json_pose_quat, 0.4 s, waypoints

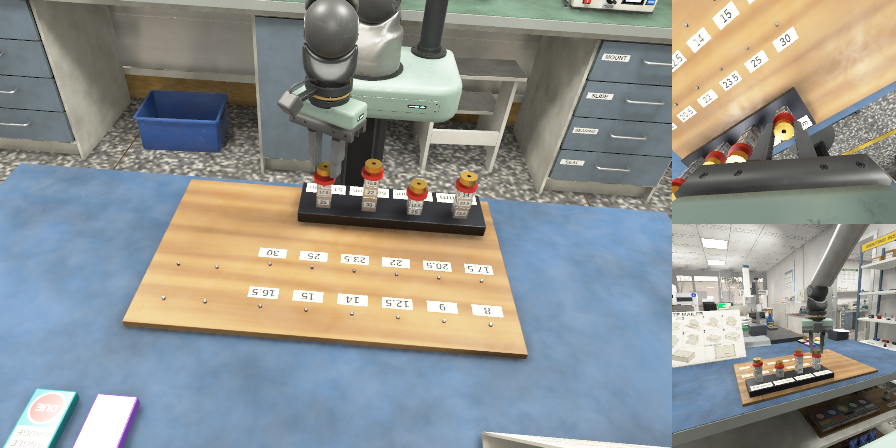R 499 -65 115, 0 0 -100, -47 -88 0, 27. Base. Camera 1186 -27 579, -76 -2 -65, -6 100 5
{"arm": {"position": [0.499, -0.065, 0.115], "rotation": [0.000, -0.970, 0.243, -0.001], "gripper": 0.027}, "base": [0.000, 0.000, 0.000]}

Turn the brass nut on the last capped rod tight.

{"arm": {"rotation": [0.000, -0.890, 0.457, -0.001], "gripper": 0.001}}
